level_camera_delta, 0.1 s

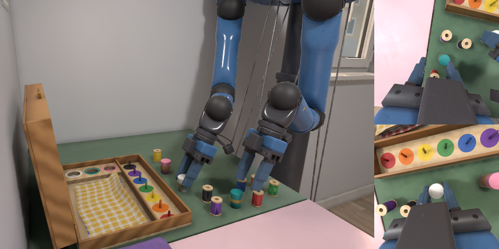R 10 377 721, -39 89 -21, -47 1 88, 32. L 170 327 636, -33 93 -18, -47 0 88, 50. Base. Camera 410, 1 29 96, 100 -5 0

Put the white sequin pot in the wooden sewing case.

R500490501500500500494
